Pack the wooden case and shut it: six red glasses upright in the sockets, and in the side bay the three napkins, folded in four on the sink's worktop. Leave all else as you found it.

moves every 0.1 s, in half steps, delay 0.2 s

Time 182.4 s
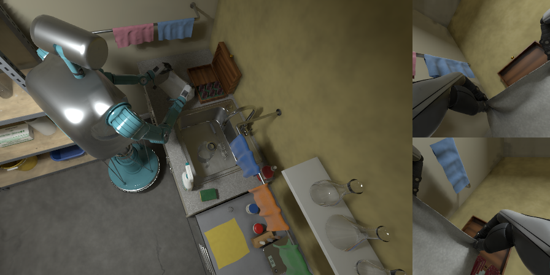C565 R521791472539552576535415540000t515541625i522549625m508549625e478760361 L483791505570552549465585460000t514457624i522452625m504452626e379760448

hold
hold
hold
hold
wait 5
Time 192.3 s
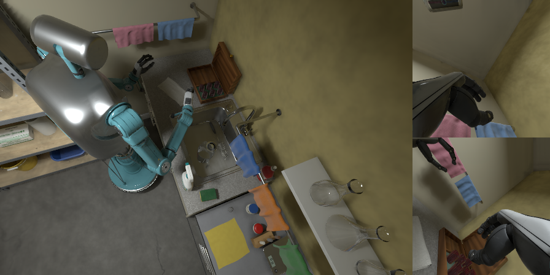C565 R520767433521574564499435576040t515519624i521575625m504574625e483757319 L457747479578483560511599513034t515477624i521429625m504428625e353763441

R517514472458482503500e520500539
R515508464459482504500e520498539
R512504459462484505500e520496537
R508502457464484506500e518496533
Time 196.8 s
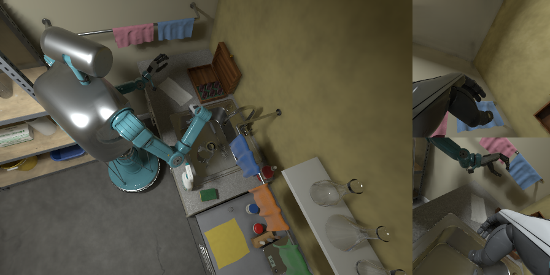C565 R524783407499600500469500595040t515519624i521575625m504574625e499762332 L477755488573510568495599491034t515477624i521429625m504428625e373777428

R500542500e515530485 L500542500e499544498
R500544500e515528482 L500544500e500544500
R500540500e517524481 L500542500e500544500
R500532500e522520481 L500532500e501544497
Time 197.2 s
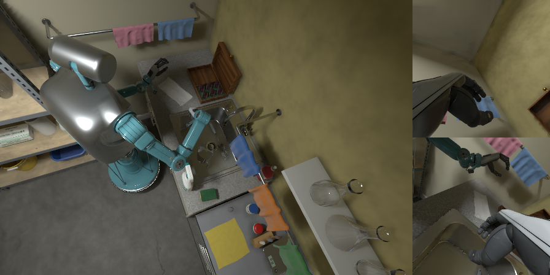C565 R524792408500600500469500595040t515519624i521575625m504574625e502769329 L477764488573510568495599491034t515477624i521429625m504428625e373786428

R500516500e523508483 L500516500e501534497
Re514498488
hold
hold
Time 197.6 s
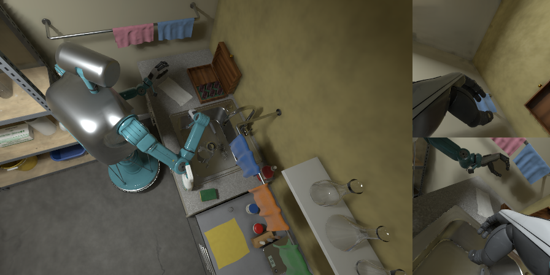C565 R524798408500600500469500595040t515519624i521575625m504574625e506773325 L477770488573510568494599491034t515477624i521429625m504428625e374795428

hold
hold
Re492510507
Re478528522
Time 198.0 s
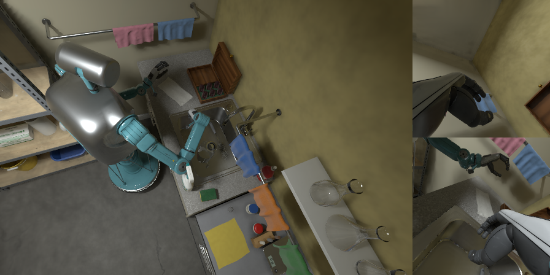C565 R524798408500600500469500595040t515519624i521575625m504574625e507772324 L477769488573510568495599491034t515477624i521429625m504428625e374795428

Re468540536
R500502500499500498500e462542544
Re462540546
R500500500e464534547
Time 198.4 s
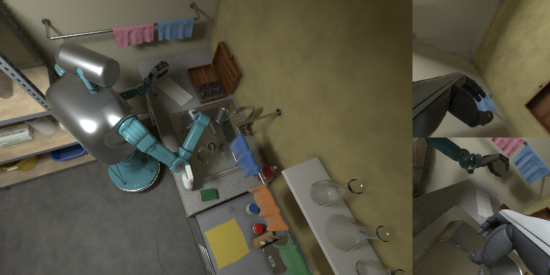C565 R524798407499600500469500595040t515519624i521575625m504574625e503777328 L477770488573510568495599491034t515477624i521429625m504428625e374795428

Re477520533
hold
hold
hold
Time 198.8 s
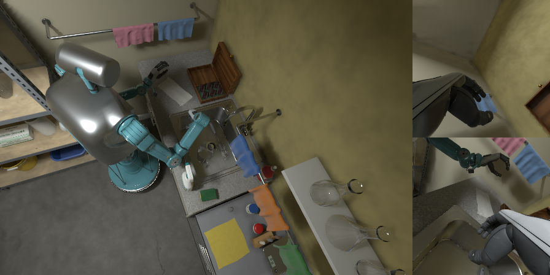C565 R524798407500600500469500595040t515519624i521575625m504574625e496784337 L477769488573510568495599491034t515477624i521429625m504428625e374795428

B500500503
B500499512
B500498525
B500498538
B500498550
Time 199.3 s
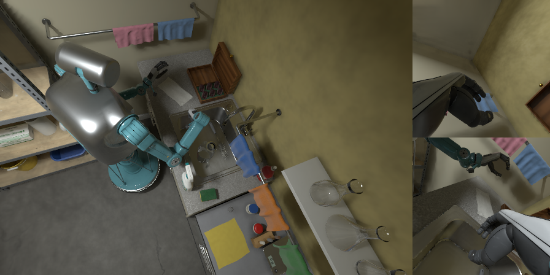C565 R524798409500600500468500595040t515519624i521575625m504574625e497784339 L476770488572510569495599491034t515477624i521429625m504428625e373795428

B500497560
B500496567
B500496571
B500496573
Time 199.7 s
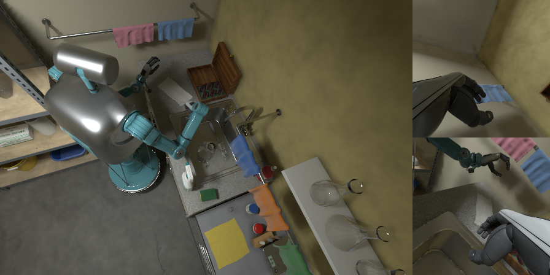C565 R518798426500600500454500589040t515519624i521575625m504574625e502783352 L459770497561510579496599491034t515477624i521429625m504428625e367795422

B500496571
B500497567
B500497560
B500497551
